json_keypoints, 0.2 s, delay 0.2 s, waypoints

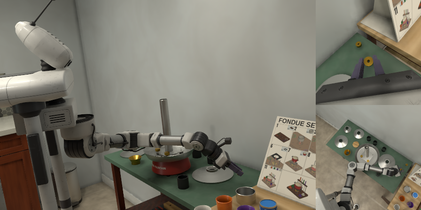R 886 -7 68, 70 -20 -69, -27 -96 0, 26. Base. Camera 343 -1229 652, 17 97 -19, 97 -19 -11
{"arm": {"points": [802.3, 16.3, 150.5, 892.2, 14.8, 67.8, 879.7, -29.2, 67.7]}, "base": [0.0, 0.0, 0.000]}

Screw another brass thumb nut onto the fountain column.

{"arm": {"points": [725.0, 78.1, 202.4, 812.1, 64.0, 119.5, 801.6, 34.7, 119.3]}, "base": [0.3, -0.5, -0.001]}
